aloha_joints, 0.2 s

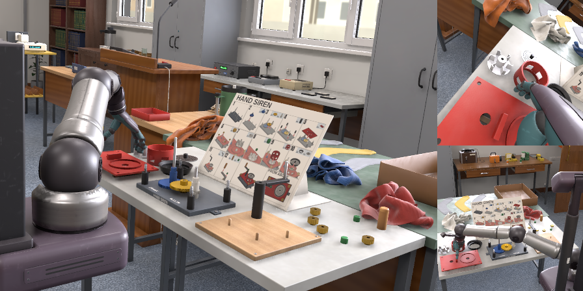R joints -58 71 -3 23 -15 68 66, 489 619 51, -22 14 -96, 97 -2 -23, 96, tips 15 -26 115, 21 119 115, 4 120 117, -13 120 113, -28 117 92. Torso joints 591. Base. Camera -333 -917 489, 61 75 -23, 78 -62 8
[-1.019, 1.244, -0.052, 0.410, -0.269, 1.185, 1.154, 1.00, 0.015, -0.026, 0.115, 0.021, 0.119, 0.115, 0.004, 0.120, 0.117, -0.013, 0.120, 0.113, -0.028, 0.117, 0.092, 0.591, 0.000, 0.000, 0.000]

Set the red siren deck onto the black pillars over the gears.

[-1.020, 1.249, -0.053, 0.426, -0.270, 1.164, 1.160, 1.00, 0.015, -0.026, 0.115, 0.022, 0.119, 0.116, 0.004, 0.120, 0.117, -0.013, 0.120, 0.114, -0.028, 0.117, 0.092, 0.591, 0.000, 0.000, 0.000]
